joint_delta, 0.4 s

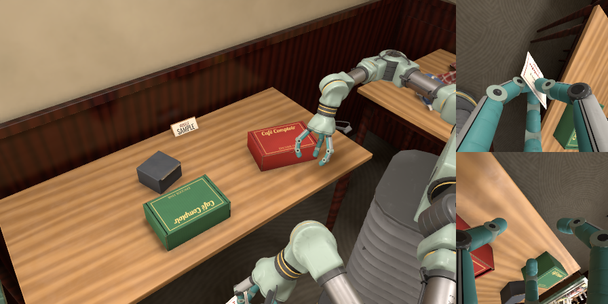R joints 88 35 -88 110 -105 80 136, 451 -40 931, -3 42 -91, -8 90 42, 74, tips 0 -45 147, 39 22 146, -39 22 146. L joints 108 101 -94 131 -149 112 32, 342 548 990, 37 33 -87, 65 57 50, 0, tips 0 12 145, 6 0 146, -5 0 146. Torso joints 324. Base. Camera 153 897 1796, 42 -61 -67, -82 -57 0

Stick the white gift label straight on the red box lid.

R500498500497500500499501t500500500i500500500m500500500 L499499498497500498500502t500493497i486505492m515506491 B472473583
